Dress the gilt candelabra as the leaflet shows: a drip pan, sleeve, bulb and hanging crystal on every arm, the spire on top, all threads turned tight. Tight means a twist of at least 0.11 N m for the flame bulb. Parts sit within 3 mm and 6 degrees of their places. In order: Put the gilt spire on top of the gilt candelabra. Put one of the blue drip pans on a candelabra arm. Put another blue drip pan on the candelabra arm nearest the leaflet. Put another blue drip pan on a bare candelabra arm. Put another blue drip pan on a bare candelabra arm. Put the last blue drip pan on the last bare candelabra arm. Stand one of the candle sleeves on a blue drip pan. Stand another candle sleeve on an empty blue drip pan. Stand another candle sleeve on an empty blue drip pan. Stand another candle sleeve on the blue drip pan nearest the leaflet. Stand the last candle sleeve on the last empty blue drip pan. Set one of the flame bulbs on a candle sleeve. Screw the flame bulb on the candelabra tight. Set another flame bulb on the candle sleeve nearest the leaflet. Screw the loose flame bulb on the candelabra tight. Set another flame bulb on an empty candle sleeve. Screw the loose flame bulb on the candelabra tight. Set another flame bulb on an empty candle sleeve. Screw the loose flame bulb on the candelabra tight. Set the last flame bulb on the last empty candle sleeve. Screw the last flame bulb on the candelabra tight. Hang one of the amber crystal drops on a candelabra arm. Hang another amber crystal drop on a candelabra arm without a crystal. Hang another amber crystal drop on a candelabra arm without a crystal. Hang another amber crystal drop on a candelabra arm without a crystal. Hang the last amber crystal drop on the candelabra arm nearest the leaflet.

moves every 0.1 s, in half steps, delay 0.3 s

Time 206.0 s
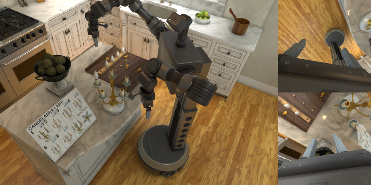C547 R425727584500600500535500406049e481652619 L515729432500600500477500597110e568656399

R504572586502494501500e498546573
R506578580500494500500e497552571
R507584570500494500500e495562568
R507590566500494500500e495568564
R508596562500494500500e494574559
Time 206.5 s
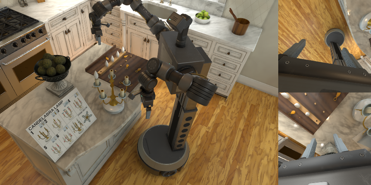C547 R426743609500600500541500409052e481663640 L515729432500600500477500597110e568656399

R508596556502494501500e496576554
R509602552502494501500e497584552
R509600548500492500503e499580544
R509604548500492500500e501578539
R508604543499494502500e502574530
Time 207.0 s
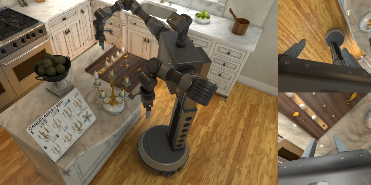C547 R428771627500600500547500412052e479683655 L515729432500600500477500597110e568656400

R508600539499494502500e505570527
R507592534500494500500e504568520
R503574527e502558513
R504560520500498500500e504546512
R504540514499498502500
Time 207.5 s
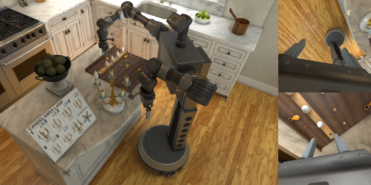C547 R430798638500600500552500415055e480702662 L515729432500600500477500597110e568656400

R504524508
R501510503
hold
hold
R500500500
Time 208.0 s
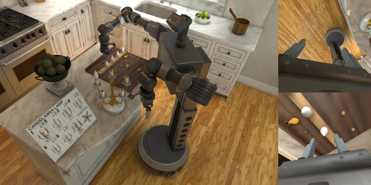C547 R431808641500600500553500416055e480710664 L515729432500600500477500597110e568656400

hold
R502504501
R502510501
R500522500
R500536500
R499548502500498500493
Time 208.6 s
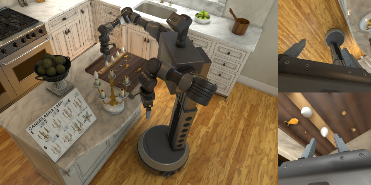C547 R431809641500600500553500416055e480710664 L515729432500600500477500597110e568656400

R499556502
R500556500500500500488
R500548500
R500536500
R500522500
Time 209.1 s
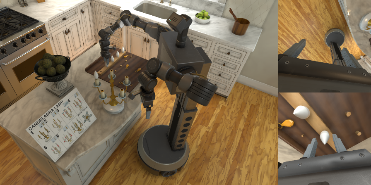C547 R431823642500600500554500416043e478717661 L515729432500600500477500597110e568656400

R500512500
R500504500
R500500500500500500497
hold
R500500500500500500484
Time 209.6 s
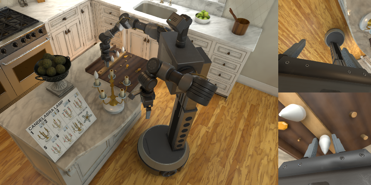C547 R431827642500600500554500416043e477721660 L515729432500600500477500597110e568656400

hold
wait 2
R502500501500500500495
hold
R500500500
hold
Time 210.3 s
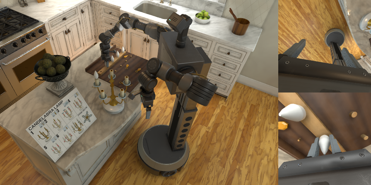C547 R431827642500600500554500416030e477721660 L515729432500600500477500597110e568656400

hold
R500492500
R500480500
R501458498500498500500
R501440496500492500500e504462512
R503424486500482500500e507450509
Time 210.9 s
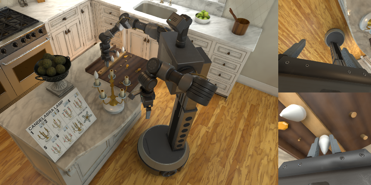C547 R431824642500600500554500416030e477720661 L514729432500600500477500597110e568656400

R505414472500472500500
R508412454501468498500
R509414438501466498500
R511422426501464498500
R514426418501464498500
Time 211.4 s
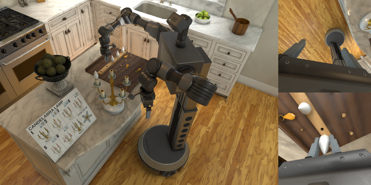C547 R432803634500600500571500429030e479708663 L515729432500600500477500597110e568656400

R514430410500462500500e479452463
R516434406500462500500
R515436403501464498500
R517440402499464497500e474448440
R516442400498464499500e478440435
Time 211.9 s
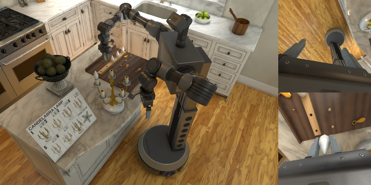C547 R435786614499600500589501454030e475696655 L515729432500600500477500597110e568656400

R516444400500464500500e478446429
R516446400500464500500e479454425
R517448398500464500500e482458424
R517450398498464499500e485458421
R515452397498464499500e495446411
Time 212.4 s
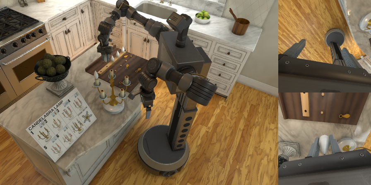C547 R439769585500600500599500488030e469682638 L515729432500600500477500597110e568656400

R513456395500464500500e499448406
R514458393500464500500e499458404
R512460392500466500500
R510462391500466500500
R510468393498466499500
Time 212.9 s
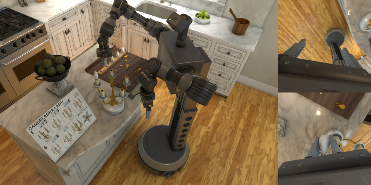C547 R443757557500600500598500522030e467670614 L515729432500600500477500597110e568655400

R508474391498464499500
R505478387500464500500e519488390
R503484387500466500500e526492384
R502492386500466500500e529502387
R498498389499468502500
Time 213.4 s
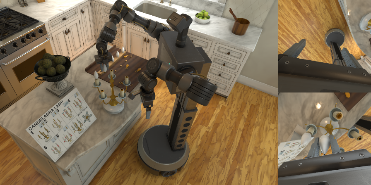C547 R445750528501600501586499551030e470665587 L515729432500600500477500597110e568655400

R496504403499472502500
R493510421497476501500
R495510447498482499500
R496506469500490500500
R496502486499496502500
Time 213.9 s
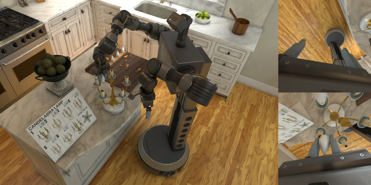C547 R445751503501600500570499572030e477669559 L515729432500600500477500597110e568655399

hold
hold
hold
hold
R499504502
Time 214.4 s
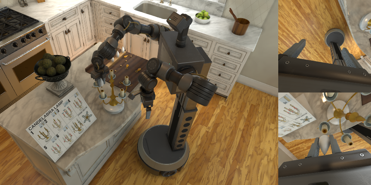C547 R444751500500600500567500574030e479671553 L515729432500600500477500597110e568655399

R499510502
R499520502
R499526502
R500530500
R500530500
R500526500
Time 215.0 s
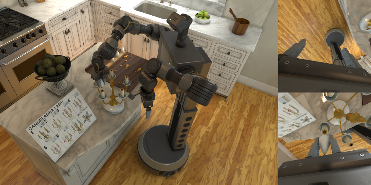C547 R444755500500600500567500574030e478673554 L515729432500600500477500597110e568655399

R499518502
R501510503
R502506501
hold
hold
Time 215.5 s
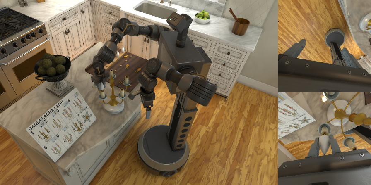C547 R444761500500600500567500574030e476676554 L515729432500600500477500597110e568655399

hold
R499504502
R499506502500504500500
R500504500500528500500
R500504500500556500500
R500506500500582500500
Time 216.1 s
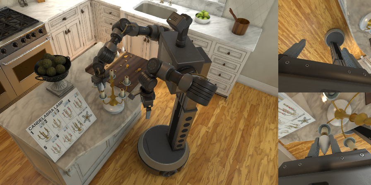C547 R444762500500600500568500573030e476677554 L515729432500600500477500597110e568655399

R500506500500602500500e493518502
R500506500500610500500e497508501
R500506500498614499500e496506501
R500506500498614499500e495506502
R500506500500614500500e497506501
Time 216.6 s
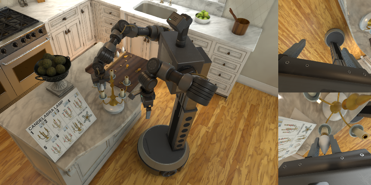C547 R444762500500600500600500507030e474680554 L515729432500600500477500597110e568656400

R500506500500614500500e497504501
R500506500498612499500e495506502
R500504500498594499500
R500504500500574500500
R500504500500542500500
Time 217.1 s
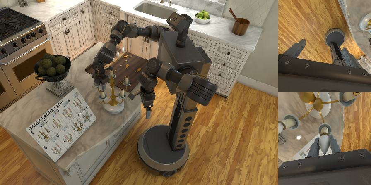C547 R444762500500600500566500425030e474681554 L515729432500600500477500597110e568656400

R500504500500516500500
hold
hold
R500504500500500500511
hold
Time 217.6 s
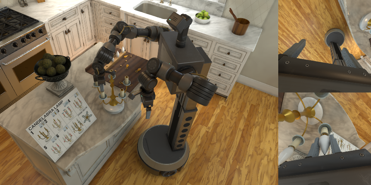C547 R444762500500600500527500404030e473683554 L515729432500600500477500597110e568656400

hold
hold
R499500502498486499500
R499500502500460500500
R500500500500432500500
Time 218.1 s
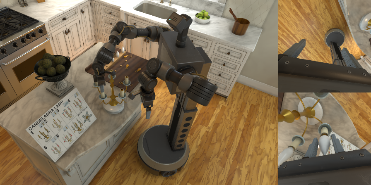C547 R444762500500600500527500404041e473683554 L515729432500600500477500597110e568656400

R502500501500408500500
R502498501500396500500e513470500
R500498500500392500500
R500498500500390500500
R502500501500390500500
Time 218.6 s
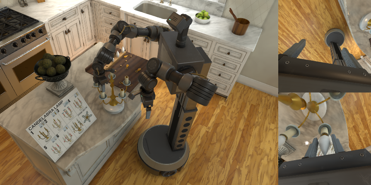C547 R444763500500600500580500440041e474679555 L515729432500600500477500597110e568656400

R499500502500390500500e507488498
R499500502500390500500e503496499
R500500500500390500500e500500500
R500500500500390500500e501500498
R500500500500390500500e501500498
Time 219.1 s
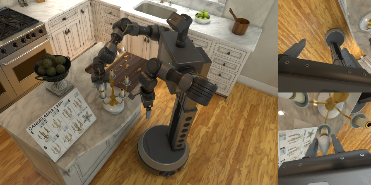C547 R444762500501600500594499535041e477675554 L515729432500600500477500597110e568656400

R500500500500390500500e500502500
R500498500500390500500e500502500
R500500500500388500500e500502500
R499500502500388500500e500500500
R499500502500390500500e502496501
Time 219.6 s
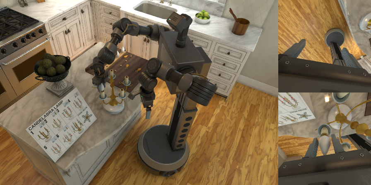C547 R444762500500600500520500598041e477675553 L515729432500600500477500597110e568656400

R500500500500390500500e501498503
R502500501500390500500e499500502
R502500501500392500500e499500502
R500500500500390500500e499500502
R500500500500390500500e499500502
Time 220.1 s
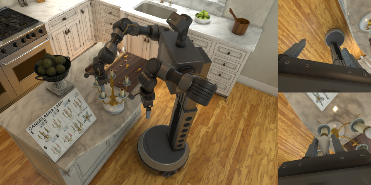C547 R444762500500600500435500576041e477675553 L515729432500600500477500597110e568656400

R500500500500390500500e501496503
R500498500500390500500e499498502
R499498502500390500500e499498502
R499500502500390500500e499500502
R500500500500390500500
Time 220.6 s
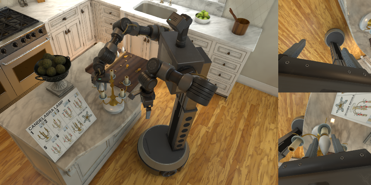C547 R444762500500600500401500485041e477675554 L515729432500600500477500597110e568655400

R500500500500400500500
R500500500500416500500
R502500501500444500500
R502500501500474500500
hold
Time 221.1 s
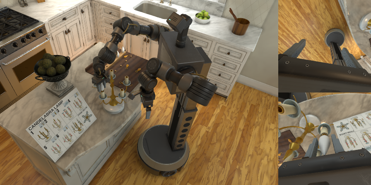C547 R444763500500600500462499408041e479672553 L515729432500600500477500597110e568656400

hold
R500498500500502500484
hold
hold
hold
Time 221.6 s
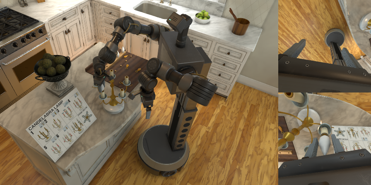C547 R444762500500600500472499404039e480671553 L515729432500600500477500597110e568656400

R500500500500504500500
R500500500500526500500
R500500500500554500500
R500500500500580500500
R500500500500598500500
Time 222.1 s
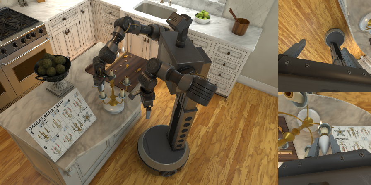C547 R444762500499600500465500406030e479672553 L515729432500600500477500597110e568656400

R500500500500604500500
R500500500500608500500
R500500500498608499500
R500500500498608499500
R500500500500608500500
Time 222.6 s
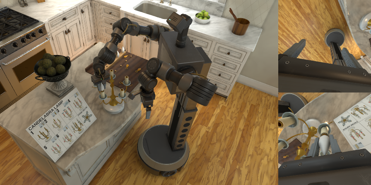C547 R444762500499600500406500466030e476677554 L515729432500600500477500597110e568656400

R500500500500608500500e494512498
R500500500500608500500e500500500
R500500500500608500500e502496501
R500500500500608500500e500502500
R500500500500606500500e500500500
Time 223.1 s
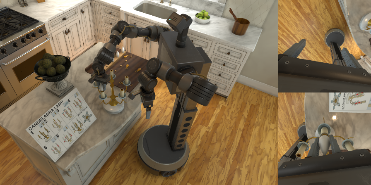C547 R444763500500600501419500559030e474681554 L515729432500600500477500597110e568655400

R500500500499606502500e500498500
R499500502499606502500e499498504
R499500502500608500500e499502502
R499500502500608500500e498504499
R499500502500608500500e500500500
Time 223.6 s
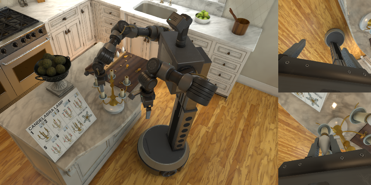C547 R444763500500600500504500600030e474681554 L515729432500600500477500597110e568656400

R499500502500608500500e500500500
R499500502500608500500e500500500
R499500502500608500500e499500502
R499500502500608500500e499500502
R499500502500608500500e499500504
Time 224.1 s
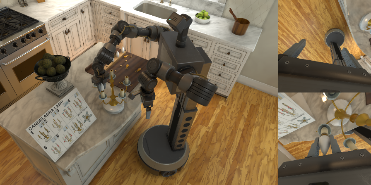C547 R444763500501600500586500551030e474681554 L515729432500600500477500597110e568656400

R499500502500608500500e498502499
R499500502500608500500e499500502
R499500502500606500500e499498502
R499500502500604500500
R499500502500592500500e495510502
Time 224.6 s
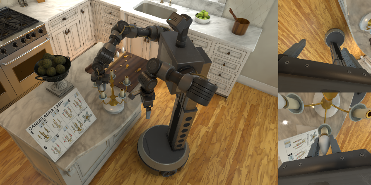C547 R444763500501600500590499457030e473681554 L515729432500600500477500597110e568656400

R499500502500570500500
R499500502500540500500e501496503
hold
hold
hold
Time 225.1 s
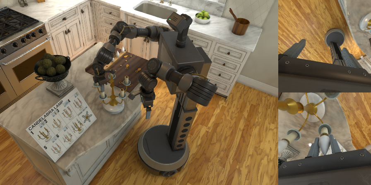C547 R444763500500600500542499409030e473683555 L515729432500600500477500597110e568656400

hold
hold
R499500502500500500511
hold
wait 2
R502500501
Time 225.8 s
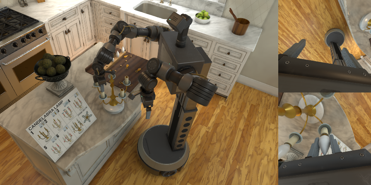C547 R444763500500600499539499408030e473682555 L515729432500600500477500597110e568656400

hold
R500500500499486502500
R500500500499460502500
R500498500500432500500
R502498501500410500500
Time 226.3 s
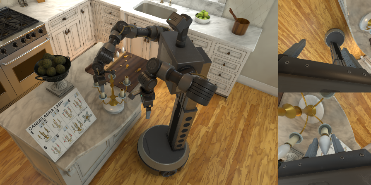C547 R444763500500600499546500411041e473682555 L515729432500600500477500597110e568656400

R500500500500398500500
R500500500500392500500
R502500501502392501500
R500500500502392501500
R500500500500394500500e505492498
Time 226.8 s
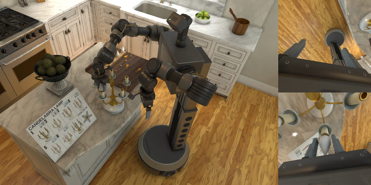C547 R444763500500600500598500479041e475678555 L515729432500600500477500597110e568656400

R499498502500392500500e499500502
R499500502500392500500e497504501
R500500500500392500500
R500500500500392500500e501500498
R500498500500392500500e500502500
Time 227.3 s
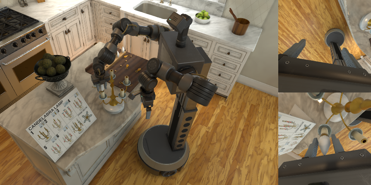C547 R444763500500600500572500569041e477676554 L515729432500600500477500597110e568656400

R500500500500392500500e498502499
R500500500500392500500e500500500
R499500502500392500500e500500500
R499500502500392500500e499502502
R500498500500392500500e500498500
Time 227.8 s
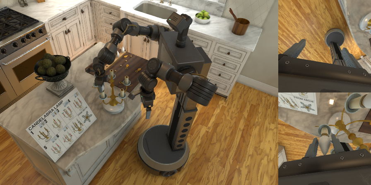C547 R444763500500600500481500598041e477675553 L515729432500600500477500597110e568655400

R502500501500392500500e502496501
R502500501500392500500e500498500
R500500500500392500500e499500502
R498500499500392500500e499500502
R499500502500392500500e497502501
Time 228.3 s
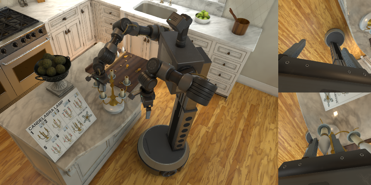C547 R444763500500600500412500547041e477675554 L515729432500600500477500597110e568656400

R499500502500392500500e499500502
R500500500500392500500e502496501
R502498501500392500500e500498500
R502498501500394500500
R500500500500400500500
